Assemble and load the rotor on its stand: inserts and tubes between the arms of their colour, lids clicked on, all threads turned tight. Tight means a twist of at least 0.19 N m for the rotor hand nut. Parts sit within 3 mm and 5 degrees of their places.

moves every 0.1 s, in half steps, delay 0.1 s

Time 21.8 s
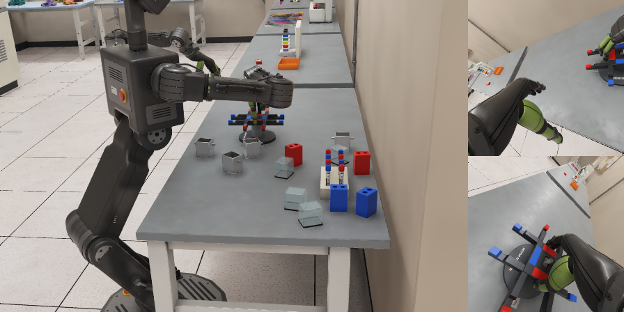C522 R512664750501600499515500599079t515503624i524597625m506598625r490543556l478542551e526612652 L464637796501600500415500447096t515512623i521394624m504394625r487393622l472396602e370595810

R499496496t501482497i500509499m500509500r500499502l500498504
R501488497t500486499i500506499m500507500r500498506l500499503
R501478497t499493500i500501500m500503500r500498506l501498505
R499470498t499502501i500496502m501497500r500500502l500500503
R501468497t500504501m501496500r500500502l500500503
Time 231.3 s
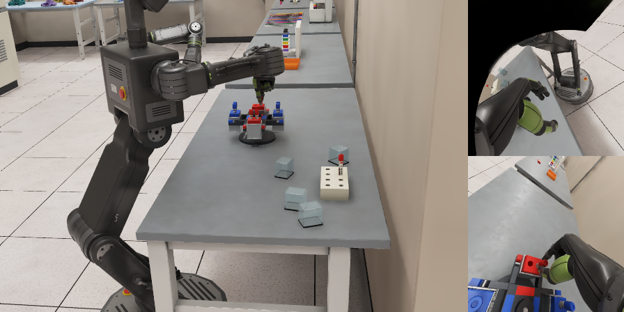C522 R518650771498600502541499591003t516534624i516559625m506545562r490543556l478542550e522592672 L445638810501600500517500598055t515488624i524419625m506418626r490460566l478461559e382597813

R501496497t501507498i501494498
Rt500501500i500499500
Rt500498500i500502500
R498494497t500496500i499504500
R499476496t500489500i499511500m500500502r500499502l500499501
R502460489m500499507r500498506l501498505
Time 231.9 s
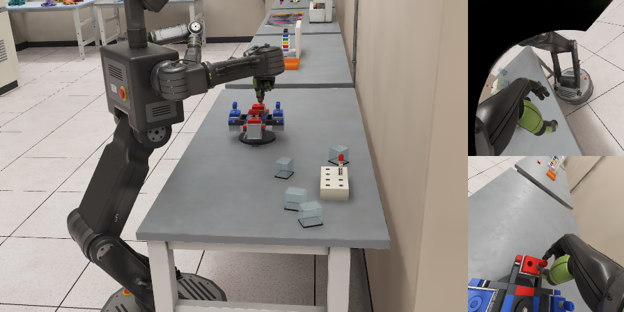C522 R518649771498600502541499591008t516530624i515563625m506545562r490543556l478542550e522592672 L445638810500600500517500598055t515488624i524419625m506418626r490460566l478461559e382597813

R515458457t500494500m500499505r500499504l500499504e511472462
R528466422m500500506r500499503l501498504
R538478397m500500506r500499505l500499504
R543490383498500501500l500499504
R546496377r500500504e511498385
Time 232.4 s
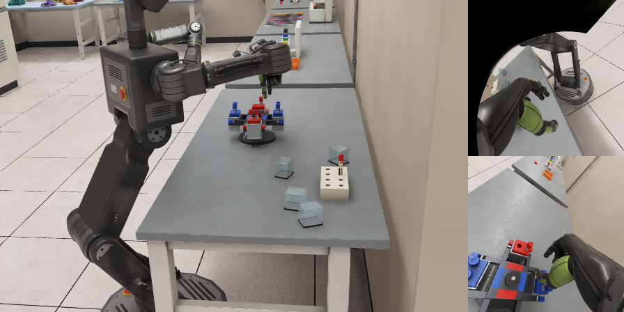C522 R525641754499600502541498591020t515522624i515572626m507544572r490540563l479539557e526587657 L445638809501600500517500598055t515488624i524419625m506418626r490460566l478461559e382597813

R545498378m500500502e502502386
R544498381l501500501e493508387
R544500381498502501500e484506391
R543500379
R543498379
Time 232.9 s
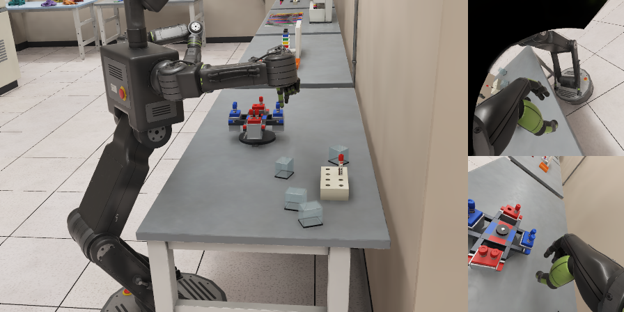C522 R538641721499600502541499591020t515522624i515572626m507544574r490540566l479539559e526587624 L445638809500600500517500598055t515488624i524419625m506418626r490460566l478461559e382597813

R546498380
R546498380
R546500380497500499500
R546502380
R544502381498500501500
